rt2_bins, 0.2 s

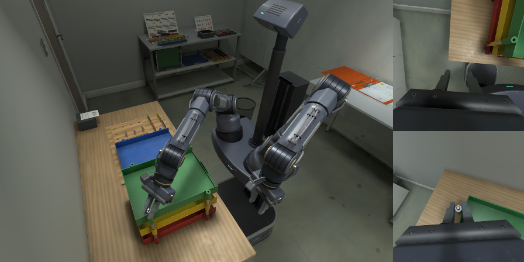R 649 223 245, 57 26 -78, 42 -91 0, 16. L 302 381 280, 14 0 -99, 0 -100 0, 40. Base. Camera 680 663 977, -34 -68 -65, -90 44 0

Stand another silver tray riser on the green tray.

0 128 128 128 128 128 128 177 128 128 128 128 128 128 163 128 128 128
